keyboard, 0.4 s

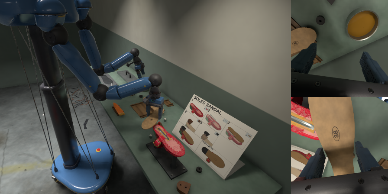R 75 629 858, 3 100 -8, -89 6 44, 65. L -8 634 1444, 29 95 8, 19 -14 97, 94. Base. Camera 1641, 2 51 86, 100 -4 0

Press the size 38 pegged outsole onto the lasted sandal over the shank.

R> d4 r6 s54 i1 q16 j1 x2
